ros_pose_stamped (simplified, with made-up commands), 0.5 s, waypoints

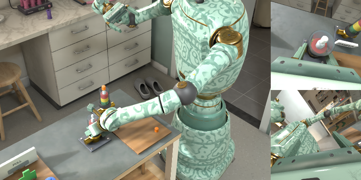R 387 -148 364, -33 94 -7, 87 28 -40, 110. L 681 182 67, 20 -63 -75, -95 -32 1, 59. Camera 939 1281 1141, -30 -73 -61, -92 38 -1
right_pose: {position: {x: 0.3874, y: -0.1477, z: 0.3639}, orientation: {x: -0.537, y: -0.496, z: -0.272, w: 0.626}}
right_gripper: {position: 0.1100}
left_pose: {position: {x: 0.6810, y: 0.1822, z: 0.0667}, orientation: {x: 0.759, y: -0.545, z: 0.287, w: 0.211}}
left_gripper: {position: 0.0589}

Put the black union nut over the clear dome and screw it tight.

right_pose: {position: {x: 0.3864, y: -0.1477, z: 0.3639}, orientation: {x: -0.537, y: -0.496, z: -0.274, w: 0.625}}
left_pose: {position: {x: 0.6830, y: 0.1803, z: 0.0686}, orientation: {x: 0.813, y: -0.458, z: 0.312, w: 0.177}}
left_gripper: {position: 0.0740}
